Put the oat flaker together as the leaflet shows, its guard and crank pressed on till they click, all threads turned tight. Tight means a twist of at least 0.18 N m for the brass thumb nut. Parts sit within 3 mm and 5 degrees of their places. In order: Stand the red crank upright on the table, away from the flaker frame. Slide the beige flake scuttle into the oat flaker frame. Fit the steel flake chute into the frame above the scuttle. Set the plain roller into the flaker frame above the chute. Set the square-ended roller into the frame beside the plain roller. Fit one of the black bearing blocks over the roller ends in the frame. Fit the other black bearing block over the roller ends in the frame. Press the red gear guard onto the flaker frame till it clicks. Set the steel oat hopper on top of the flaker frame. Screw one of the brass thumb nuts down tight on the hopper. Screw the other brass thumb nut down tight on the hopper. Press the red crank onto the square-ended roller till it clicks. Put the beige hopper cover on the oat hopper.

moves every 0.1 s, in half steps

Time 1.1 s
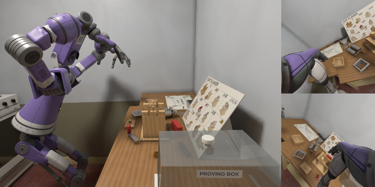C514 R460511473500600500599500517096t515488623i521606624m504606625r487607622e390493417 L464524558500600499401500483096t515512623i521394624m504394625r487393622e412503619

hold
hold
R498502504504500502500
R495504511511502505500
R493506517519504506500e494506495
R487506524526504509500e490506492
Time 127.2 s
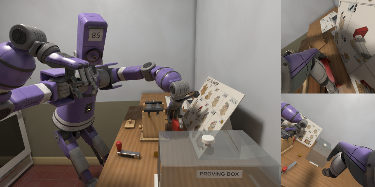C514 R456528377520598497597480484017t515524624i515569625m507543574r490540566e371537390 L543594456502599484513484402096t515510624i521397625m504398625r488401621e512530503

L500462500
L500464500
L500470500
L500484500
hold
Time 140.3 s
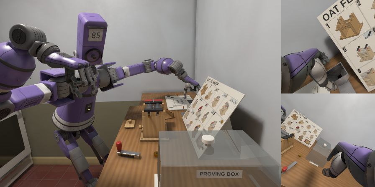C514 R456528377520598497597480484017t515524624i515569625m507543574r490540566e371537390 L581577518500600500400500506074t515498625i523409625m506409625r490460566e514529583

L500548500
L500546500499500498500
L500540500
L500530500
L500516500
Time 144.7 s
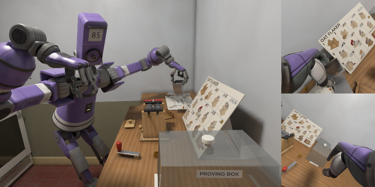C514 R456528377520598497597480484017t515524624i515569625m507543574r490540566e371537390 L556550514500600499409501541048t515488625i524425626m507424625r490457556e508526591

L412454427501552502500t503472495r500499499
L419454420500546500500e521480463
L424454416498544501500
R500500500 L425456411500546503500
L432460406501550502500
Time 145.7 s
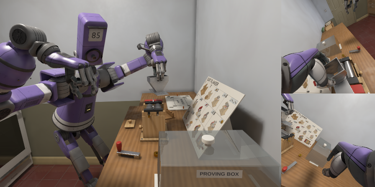C514 R456528377520598496597480484017t515524624i515569625m507543574r490540566e371537390 L519533466500600500482500598048t516488625i524425626m507424625r490456555e519514560

L453510423498552501500
L464522445498540501500
L480532472500522500500
L493536490500508500500
L500524500
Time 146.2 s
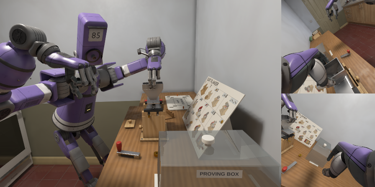C514 R456528377520598497597480484017t515524624i515569625m507543574r490540566e371537390 L513541455499600500507500600048t516488625i524425626m507424625r490456555e522517548

hold
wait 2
L498502501
L497506500498502501500
L497510500
L498510501500502500500
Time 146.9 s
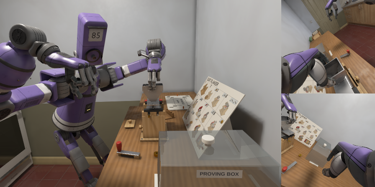C514 R456528377520598497597480484017t515524624i515569625m507543574r490540566e371537390 L512542455499600499508501600048t516488625i524425626m507424625r490456555e522518549

L500510500
L500510500
L500510500
L500512500
L500510500
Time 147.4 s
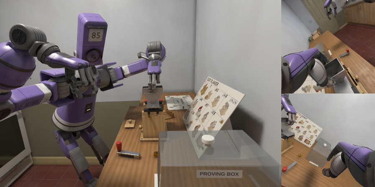C514 R456528377520598497597480484017t515524624i515569625m507543574r490540566e371537390 L512545455499600499508501600048t516488625i524425626m507425625r490456555e522520550

L500510500
L500510500
L500512500
L500510500
hold
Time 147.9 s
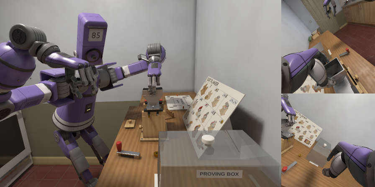C514 R456528377520598497597480484017t515524624i515569625m507543574r490540566e371537390 L512547456499600499508501600048t516488625i524425626m507425625r490456555e523521550

L500500500
hold
hold
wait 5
L500502500
hold
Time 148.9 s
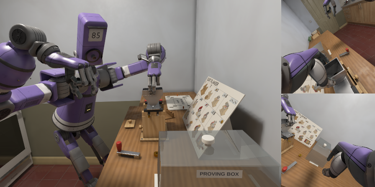C514 R456528377520598497597480484017t515524624i515569625m507543574r490540566e371537390 L512547456499600499508501600048t516488625i524425626m507425625r490456555e523521550

L503504500
hold
hold
L498504501
hold
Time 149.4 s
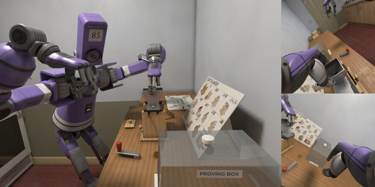C514 R456528377520598497597480484017t515524624i515569625m507543574r490540566e371537390 L512548456499600499508501600048t516488625i524425626m507425625r490456555e523521550

hold
L499502498
hold
L499504498t501472495m499513497
hold
L502502499
L502504499
hold
hold
L500500500
hold
hold
hold
L500500500
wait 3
Lt501477497i499511498m500510498
Lt500491499i500504499m500504499
Lt500501500i500499500m500499500
Lt500501500i500499500
Lt500501500i500498500m500498500
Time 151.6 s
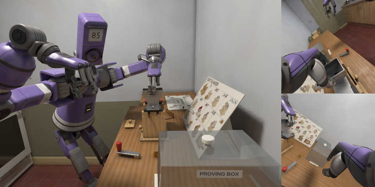C514 R456528377520598497597480484017t515524624i515569625m507543574r490540566e371537390 L512547456499600499508501600053t516491625i524423626m506423626r490456555e523521550

Lt500502500i500498500m500498500
Lt500504500i500494500m500494500r500501501
Lt500506500i500491500m500492500r500502505
Lt499502500i500493500
Lt499499500r500501505
Lr500501505
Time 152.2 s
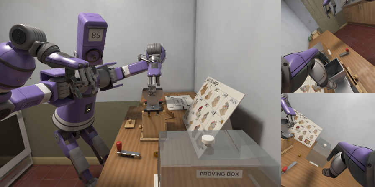C514 R456528377520598497597480484017t515524624i515569625m507543574r490540566e371537390 L512547456499600499508501600066t515495625i524414626m506414626r490459561e523521550

L500490500r500501505
L500480500t500499500
L500466500
L500456500
L500456500
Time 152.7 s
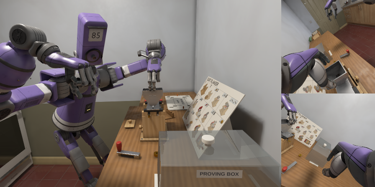C514 R456528377520598497597480484017t515524624i515569625m507543574r490540566e371537390 L512541456499600499508501600065t515493625i524413626m506414626r490460566e522519549

L500462500
L500478500
hold
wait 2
L500500500
Lt500504500i498495500m499509498
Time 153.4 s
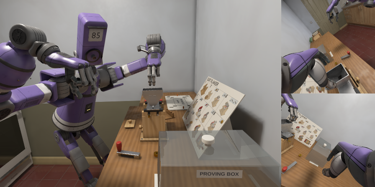C514 R456528377520598497597480484017t515524624i515569625m507543574r490540566e371537390 L512536456499600499508501600065t515493625i524413626m506414626r490460566e522517548

Lt500510500i495488500m498528484
Lt500516499i493484499m499537465
Lt500515498i493487498m501529455
Li496494498
hold
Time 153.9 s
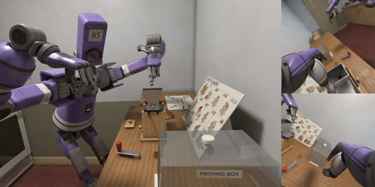C514 R456528377520598497597480484017t515524624i515569625m507543574r490540566e371537390 L512536456499600499508501600071t515511623i515395624m506456579r490460566e522517548

Lm500500496
Lm500500498
hold
L501500502t500493502i500507502
L507492520498488501500t500488502i500512502
L515482546500472503500t500484501i500516501
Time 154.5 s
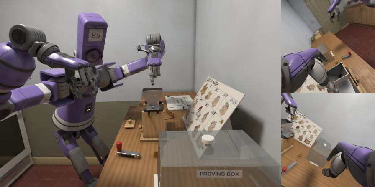C514 R456528376520598497597480484017t515524624i515569625m507543574r490540566e371537390 L513535458498600499502501600058t515503625i515405626m506457574r490460566e521516549

L529474573500456507500i500512500e486486574
L539472590500446510500t500491500i500510500
L552476603497442510500t500489500i500512500
L561482604497442510500t500488500i500511500
L568492601497446510500t500494500i500504500m500500499
